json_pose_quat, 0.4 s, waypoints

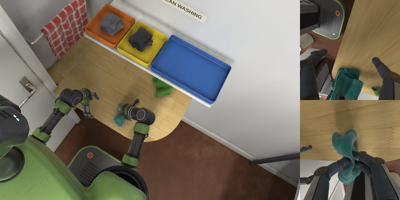R 424 -23 119, 4 25 -97, 0 -97 -25, 0, tips 0 -8 141, 12 10 145, -12 9 144. L 378 164 67, 0 -34 -94, 96 28 -10, 110, tips 0 64 145, 12 -62 147, -12 -62 146. Base. Camera 118 -215 1284, 37 9 -93, 50 -86 11
{"right": {"position": [0.424, -0.023, 0.119], "rotation": [0.125, -0.992, 0.004, -0.022], "gripper": 0.000, "thumb": [0.000, -0.008, 0.141], "index": [0.012, 0.010, 0.145], "middle": [-0.012, 0.009, 0.144]}, "left": {"position": [0.378, 0.164, 0.067], "rotation": [0.102, 0.585, 0.793, -0.138], "gripper": 0.110, "thumb": [0.000, 0.064, 0.145], "index": [0.012, -0.062, 0.147], "middle": [-0.012, -0.062, 0.146]}, "base": [0.000, 0.000, 0.000]}

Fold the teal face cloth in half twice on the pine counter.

{"right": {"position": [0.425, -0.006, 0.145], "thumb": [0.000, 0.013, 0.130], "index": [0.012, -0.009, 0.136], "middle": [-0.012, -0.009, 0.135]}, "left": {"thumb": [0.000, 0.065, 0.145], "index": [0.012, -0.063, 0.147], "middle": [-0.012, -0.063, 0.146]}}
